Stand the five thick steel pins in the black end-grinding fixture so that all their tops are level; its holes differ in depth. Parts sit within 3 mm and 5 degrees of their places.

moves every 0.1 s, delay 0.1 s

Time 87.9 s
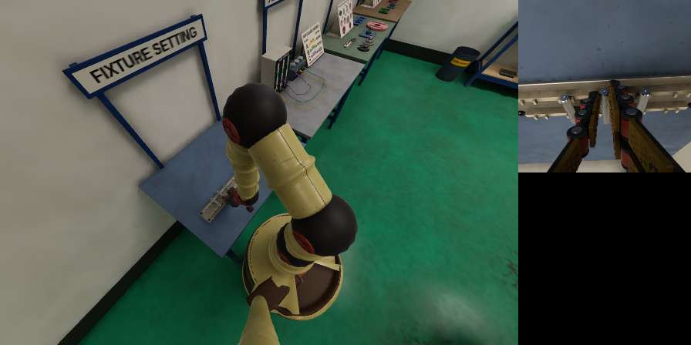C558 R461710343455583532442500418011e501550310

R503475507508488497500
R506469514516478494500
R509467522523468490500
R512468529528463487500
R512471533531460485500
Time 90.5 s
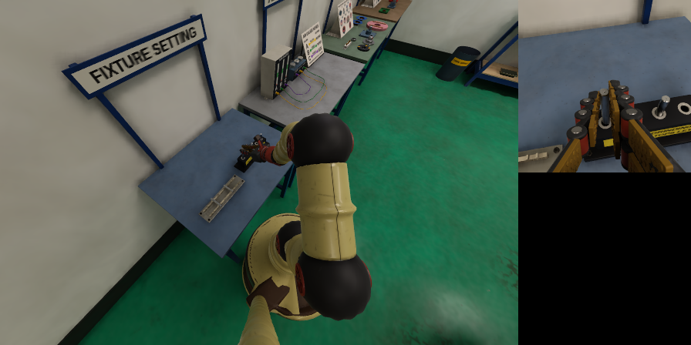C558 R483681401438555557568500573011e530558302

hold
R500498498
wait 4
R500500499
R500501499
R500503499501499499500
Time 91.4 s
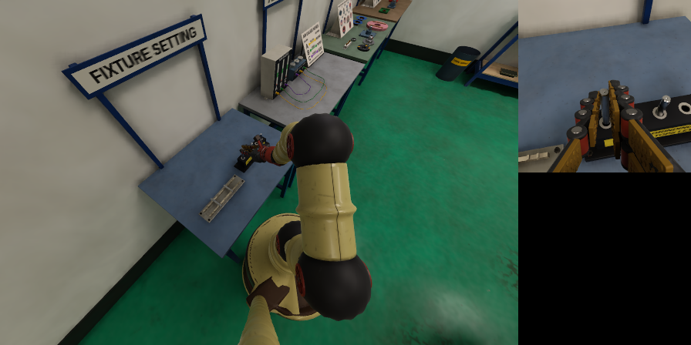C558 R482681401438555557568500573011e529558302

R500503499
R500504499500500500500
R501504499
R501504499
R501504499
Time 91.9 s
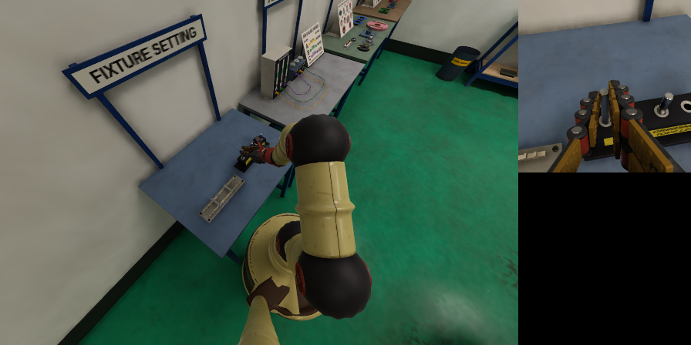C558 R482684401438555557568500574011e529560303

R500505499
R501505498
R501504499
R501503499
R500504499
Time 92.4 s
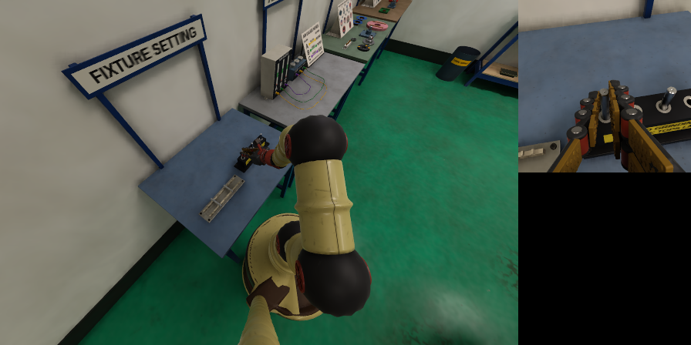C558 R482687401438555557568500574011e529562305

R500504499
R501504499
R501504499
R501504499
R500504499
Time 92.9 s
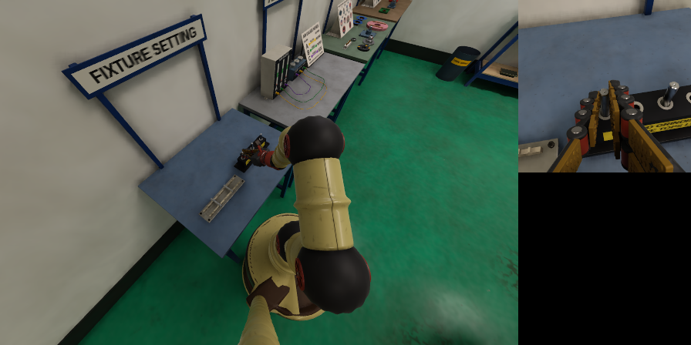C558 R482690401438555557568500574011e529563307

R500504499
R501504499
R501504498
R501504498
R500498499500500500500
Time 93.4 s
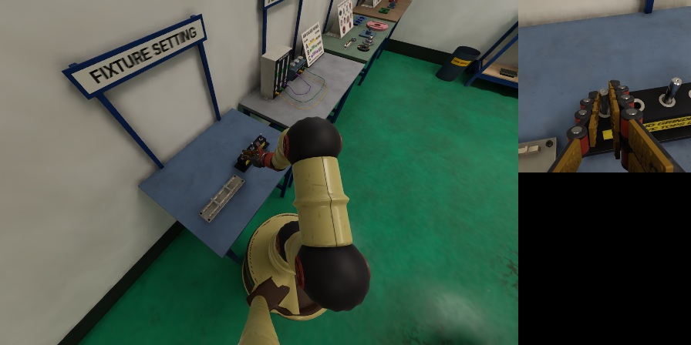C558 R482692401438554557568500574011e529565308

hold
hold
R501499499
hold
hold
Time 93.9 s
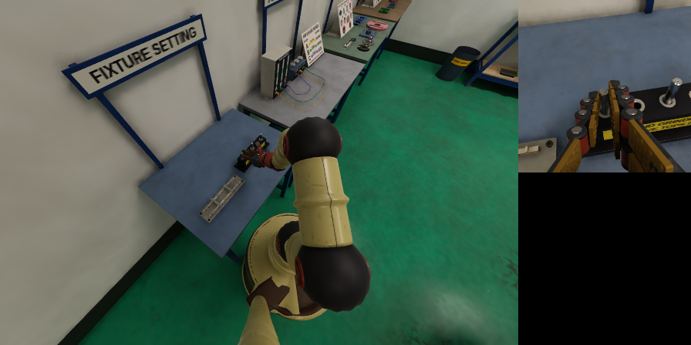C558 R482692401438554557568500574011e529565308

R501499499500500499510
hold
hold
hold
hold
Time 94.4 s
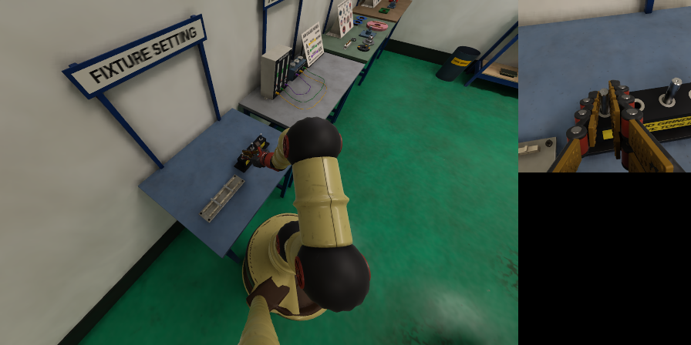C558 R482692401438555557567499574014e529565308

hold
R501497498
R503493495499501501500
R506488491497503502500
R506485482490508507500
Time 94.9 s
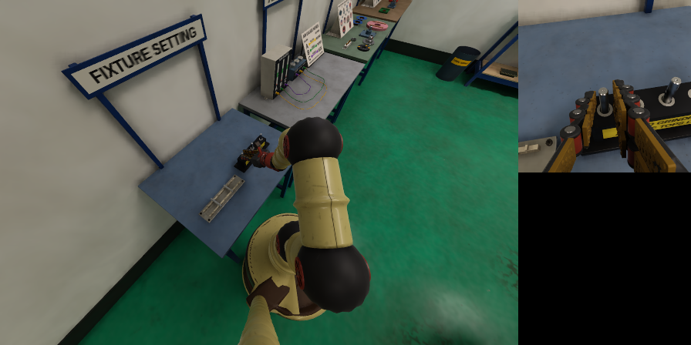C558 R483691400438555557568500573021e529564307

R502485472482514512500
R495491461472521518500
R488496456466527522503
R484501455463531523500
R483502457463533523500
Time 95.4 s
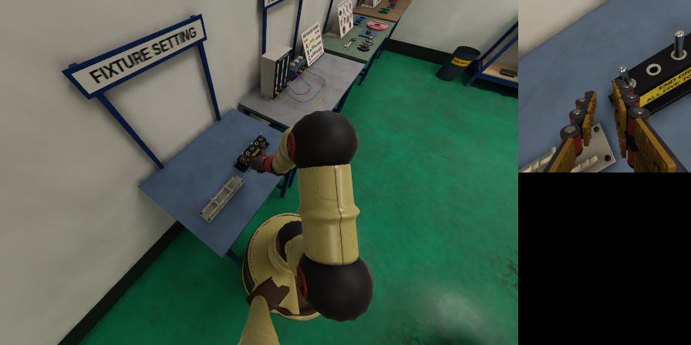C558 R482687386441560554580539545021e529554299

R484503459463534523500
R484504460463535523500
R484506461464536522500
R484507462464537521500
R484508462465538520500
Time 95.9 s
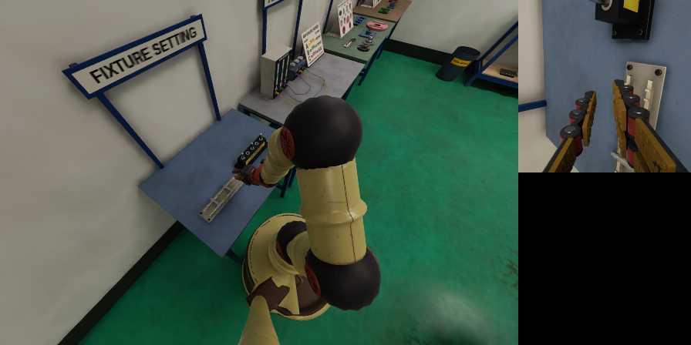C558 R474689366446570547559571462021e525545295

R483508462466539519500
R482510461466539518500
R481511461467540517500
R480513461469539516500
R480515462472537514500
